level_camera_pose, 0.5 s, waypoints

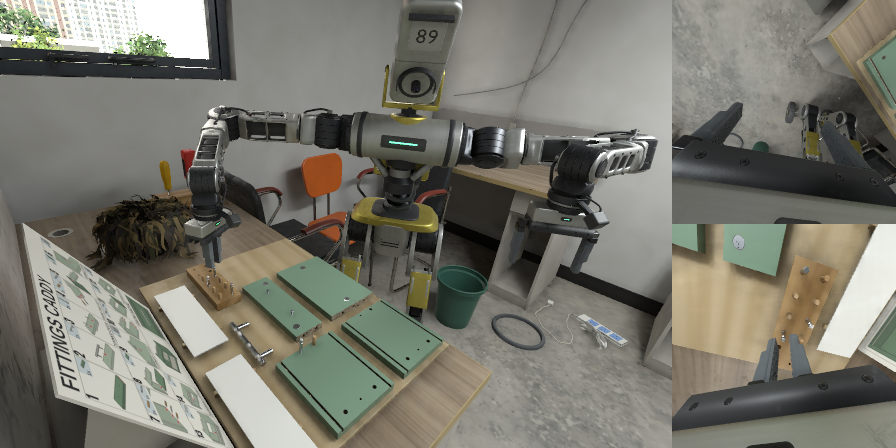R -278 455 707, 0 100 0, -31 0 -95, 17. L 455 342 594, 0 100 0, -97 0 24, 110. Base. Camera 533, 3 43 90, 100 -6 0
R431614427500600500469500405017 L614586398500600500403500524110 B500500500

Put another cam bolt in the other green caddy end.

R431619427
